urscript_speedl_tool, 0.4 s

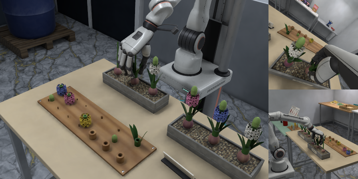R 27 650 1046, 0 100 1, -81 1 -58, 29, tips 21 41 177, 30 91 178, 5 92 178, -18 88 173, -39 89 155. Base. Camera 764, 2 58 81, 100 -3 0

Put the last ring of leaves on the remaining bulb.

speedl(in_tool([0.001, 0.001, -0.004, 0.00, 0.00, 0.00]), a=5)
rq_move(184)
set_thumb([0.000, 0.000, 0.000])
set_index([0.000, 0.000, 0.000])
set_middle([0.000, 0.000, 0.000])
set_ring([0.000, 0.000, 0.000])
set_little([0.000, 0.013, 0.000])
set_base([0.000, 0.000, 0.000])
